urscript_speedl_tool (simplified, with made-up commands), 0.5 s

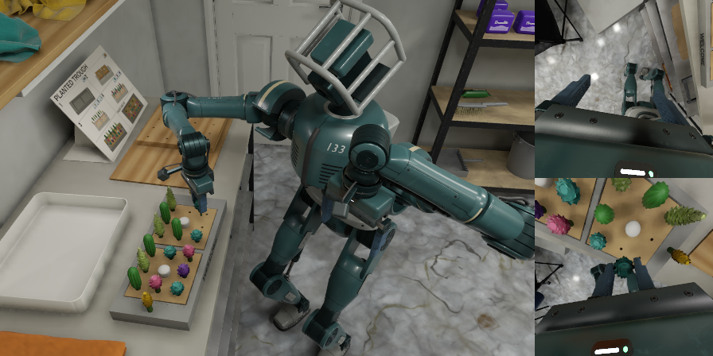R -177 825 825, -1 100 1, -54 -1 84, 34. L 174 608 534, 0 100 0, -68 0 73, 110. Base. Camera 960, 1 66 75, 100 -2 0

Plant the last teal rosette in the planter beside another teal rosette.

right: speedl(in_tool([0.003, -0.009, 0.043, 0.01, -0.01, -0.04]), a=5)
right: rq_move(254)
left: speedl(in_tool([0.000, 0.000, 0.000, 0.00, 0.00, 0.00]), a=5)
left: rq_move(0)
set_base([0.000, 0.000, 0.000])
